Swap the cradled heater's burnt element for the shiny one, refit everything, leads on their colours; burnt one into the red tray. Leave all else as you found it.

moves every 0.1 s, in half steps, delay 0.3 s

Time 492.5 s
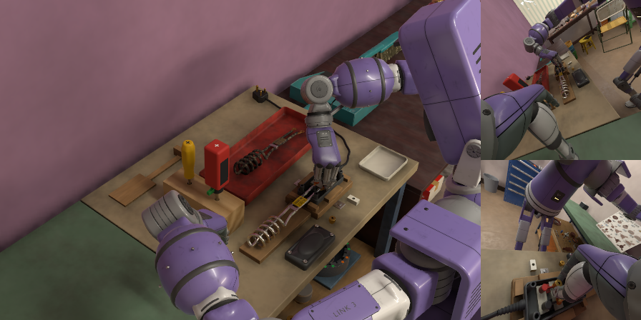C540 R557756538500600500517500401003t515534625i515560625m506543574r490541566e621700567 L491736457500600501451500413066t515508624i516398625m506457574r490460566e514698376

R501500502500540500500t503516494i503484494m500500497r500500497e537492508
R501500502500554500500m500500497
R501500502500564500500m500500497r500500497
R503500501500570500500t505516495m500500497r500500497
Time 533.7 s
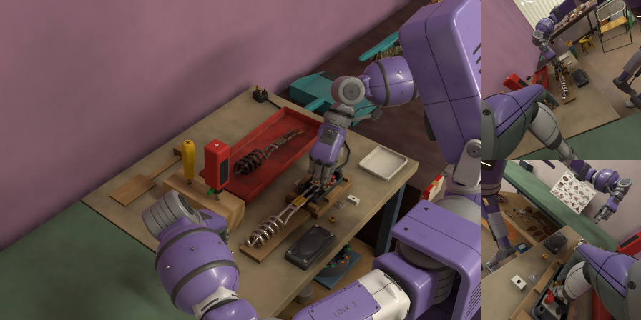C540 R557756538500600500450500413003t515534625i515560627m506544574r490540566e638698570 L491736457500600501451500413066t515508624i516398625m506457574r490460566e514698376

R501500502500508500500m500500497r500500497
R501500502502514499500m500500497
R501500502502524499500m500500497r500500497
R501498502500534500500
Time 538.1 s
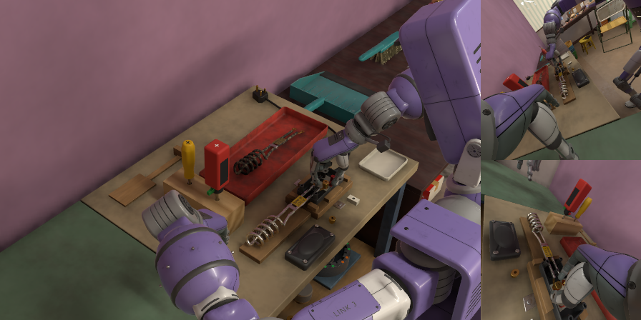C540 R557756537500600499400500498015t517524624i515565626m507544573r490540566e648692570 L491736457500600501451500413066t515508624i516398625m506457574r490460566e515698376

R502486482500454500500t497506499
R501496477500442500500
R502498474500438500500
R503500473498436501500e480504502
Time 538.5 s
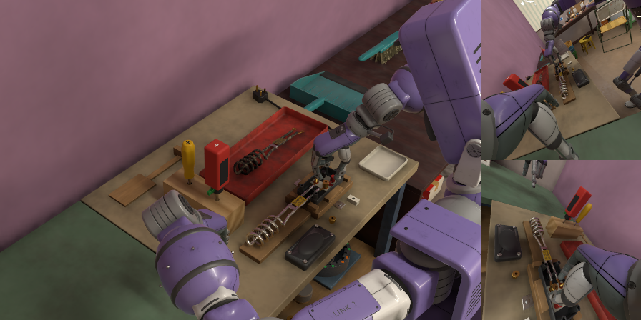C540 R558751537500600500401500490014t517525625i515565626m507543574r490540566e649690570 L491736457500600501451500413066t515508624i516398625m506457574r490460566e515698376

R503500473498438501500
R503500476501438502500
R503500476500438500500
R502502474500436500500
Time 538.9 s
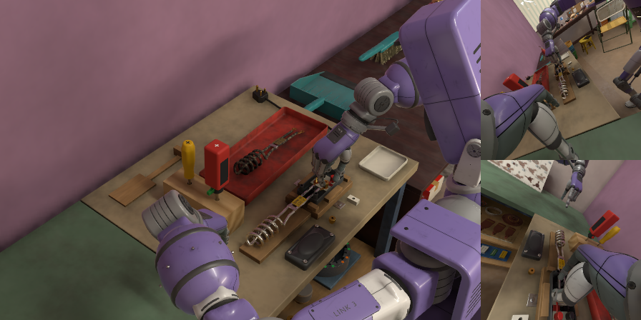C540 R558750531500600500415500447010t516529624i515565626m507543574r490540566e646691570 L491736457500600501451500413066t515508624i516398625m506457574r490460566e514698376

R503502473500436500500e450512498
R503500473500438500500e448506495
R503500473500438500500e444506493
R502502474500438500500e445508491
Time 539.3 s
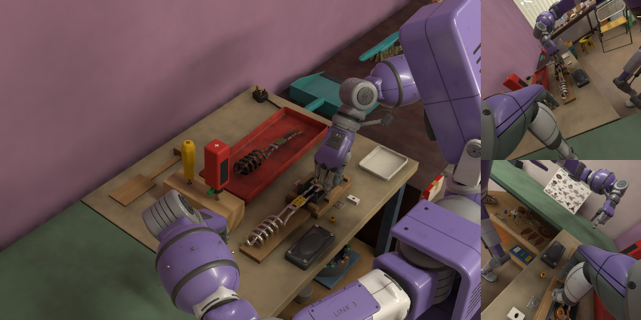C540 R559750526500600500448500415010t516529624i515565626m507543574r490540566e638694570 L491736457500600501451500413066t515508624i516398625m506457574r490460566e514698376

R502502474500438500500e440508488
R503502476500440500500e441504485
R502508479500450500500
R501524487500472500500
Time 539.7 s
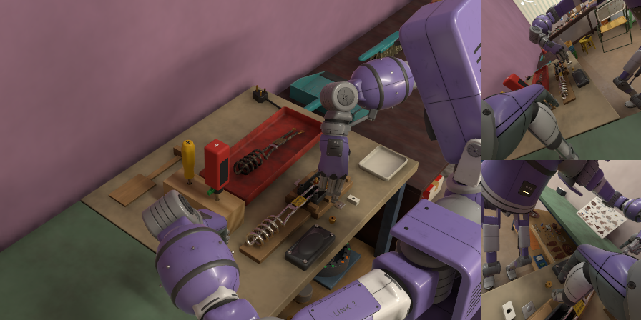C540 R560750520500600500492500400010t516529624i515565626m507543574r490540566e627696568 L491736457500600500451500413066t515508624i516398625m506457574r490460566e514698376

R499532496500488500500
R500522500
R500506500
hold
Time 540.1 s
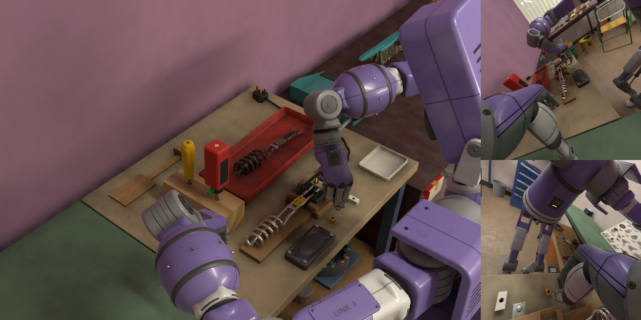C540 R560752516500600500527500404010t516529624i515565626m507543574r490540566e617698565 L491736457500600501451500413066t515508624i516398625m506457574r490460566e515697376

hold
R497520499
R496538501501500502500
R497548499
R500542500e496514498
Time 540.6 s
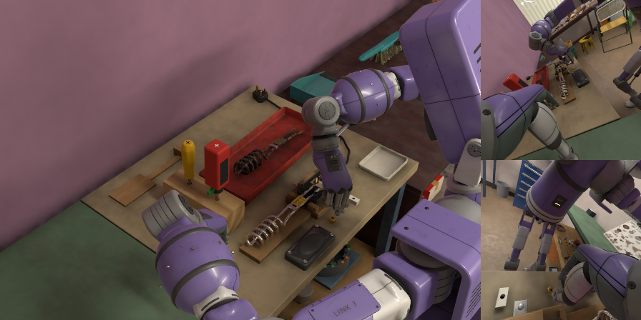C540 R560755516500600500529500404010t516529624i515565626m507543574r490540566e616700565 L491736457500600501451500413066t515508624i516398625m506457574r490460566e515697376

R500528500
hold
hold
hold
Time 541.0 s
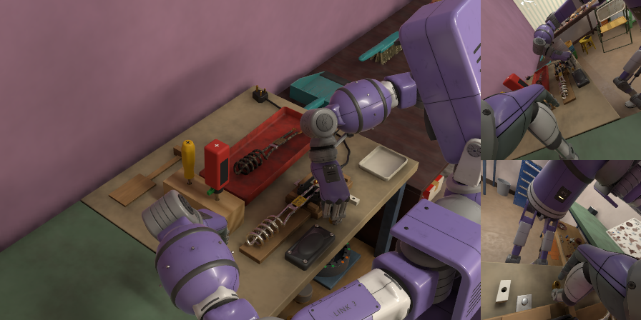C540 R560764516500600500529500404010t516529624i515565626m507543574r490540566e616704565 L491736457500600501451500413066t515508624i516398625m506457574r490460566e515697376

Rt499504500i500495500
hold
Ri501494500
Rt500504500i501494500
Rt500504500i501494500
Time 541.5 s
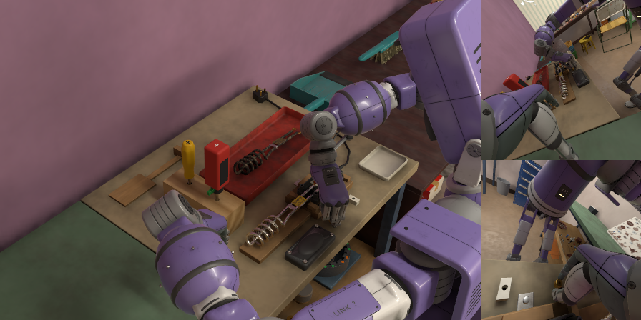C540 R560765516500600500529500404008t515530624i515563626m507543574r490540566e615704564 L491736457500600501451500413066t515508624i516398625m506457574r490460566e515697376

Rt501504499i501496499
Rt501508498i501492497m500500497r500501498
Rt501509497i501492496r500500497
Rt501511497i501490497m500500497
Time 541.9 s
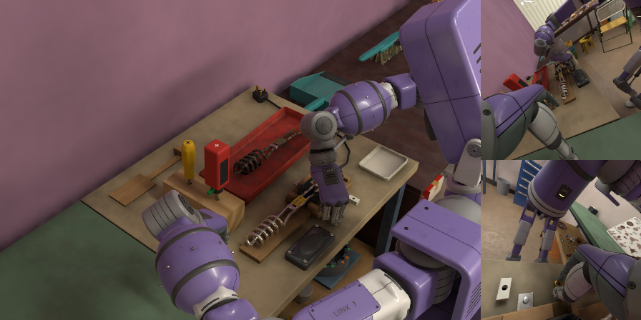C540 R560765516500600500529500404004t515532625i516559627m507544574r490540566e615704564 L491736457500600501451500413066t515508624i516398625m506457574r490460566e515697376

Rm500500497r500500497
Rm500500497r500500497
Rm500500497
Rt501509497m500500497r500500497
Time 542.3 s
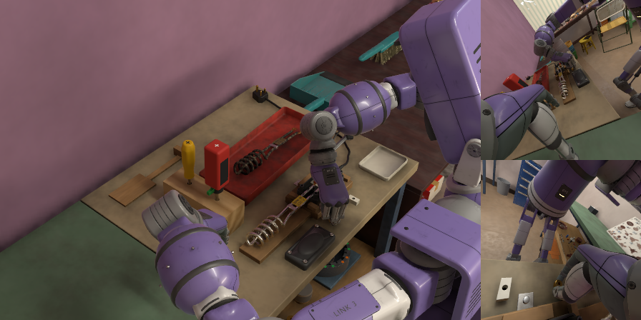C540 R560765516500600500529500404003t515533624i516558626m507544571r490540563e615704565 L491736457500600501451500413066t515508624i516398625m506457574r490460566e515697376

hold
Rm500500497r500501497
hold
Rm500500497
Rm500501498r500501499
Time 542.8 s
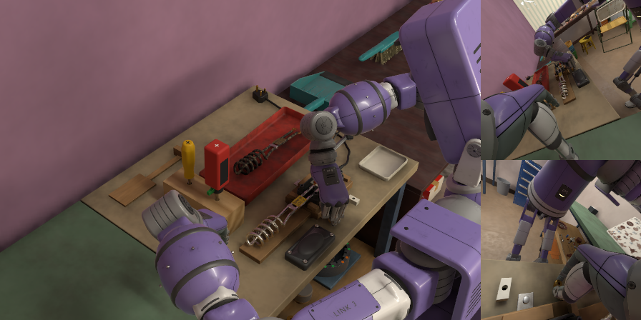C540 R560765516500600500529500404003t515533624i516558626m507544567r490540559e615704565 L491736457500600501451500413066t515508624i516398625m506457574r490460566e515697376

hold
R500496500
R500492500m500500499r500501499
R500486500
R500480500
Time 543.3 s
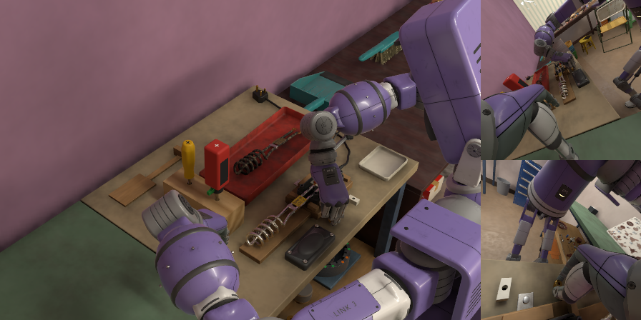C540 R560765516500600500529500404003t515533624i516558626m507545563r490542557e615704565 L491736457500600501451500413066t515508624i516398625m506457574r490460566e515697376

R500474500
R500466500
R500456500
R496452515
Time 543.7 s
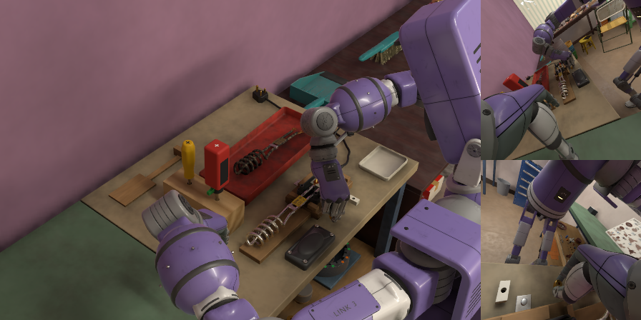C540 R560762516500600500529500404003t515533624i516558626m507545563r490543556e616703565 L491736457500600501451500413066t515508624i516398625m506457574r490460566e515697376

R488454542e504474502
R481468571e500478500
R476486592e493492497
R474496596e487500495
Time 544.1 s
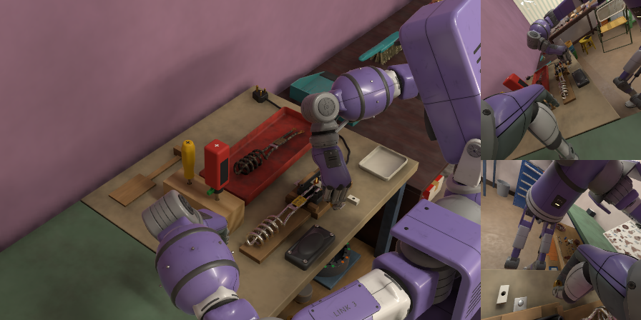C540 R559752518499600500529500404003t515533624i516558626m507545563r490543556e616699565 L491736457500600501451500413066t515508624i516398625m506457574r490460566e515697376

R480504580e484502494
R486508553
R491514526
R496514508
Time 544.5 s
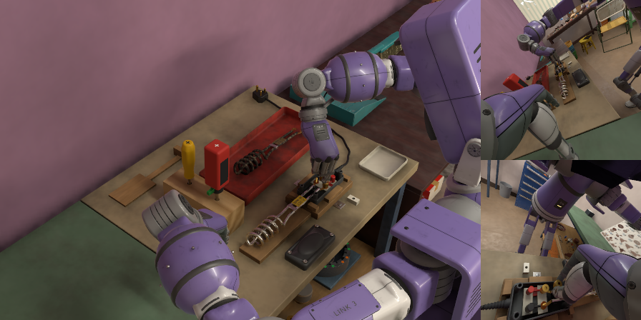C540 R554749537500600499528500404003t515533624i516558626m507545563r490543556e615697565 L491736457500600501451500413066t515508624i516398625m506457574r490460566e515697376

R499510503
hold
hold
hold
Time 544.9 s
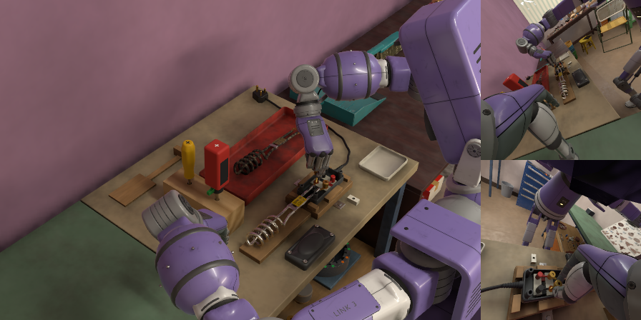C540 R552751542500600500529500404003t515533624i516558626m507545563r490543556e613698564 L491736457500600501451500413066t515508624i516398625m506457574r490460566e515698376

R499500498
R499500496
R499502496
R499506498
R500508500
